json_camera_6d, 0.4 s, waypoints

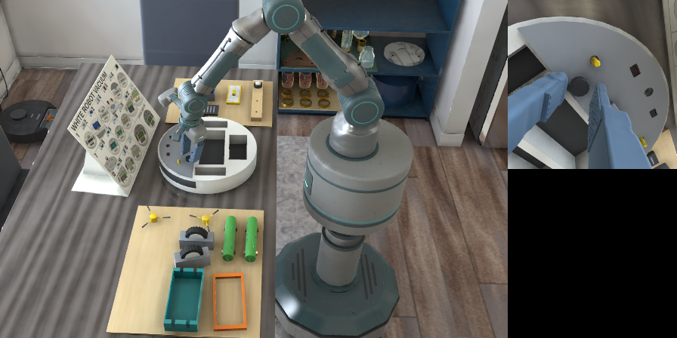R -220 -58 1914, -16 62 77, -66 -65 39, 30. Base. Camera 2103, 2 -74 -67
{"arm": {"position": [-0.220, -0.058, 1.914], "rotation": [-0.736, 0.442, -0.512, -0.657, -0.645, 0.389], "gripper": 0.030}, "base": [0.000, 0.000, 0.000]}

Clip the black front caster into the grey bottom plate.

{"arm": {"position": [-0.181, -0.128, 1.956], "rotation": [-0.423, 0.599, -0.680, -0.887, -0.428, 0.174], "gripper": 0.041}, "base": [0.000, 0.000, 0.000]}
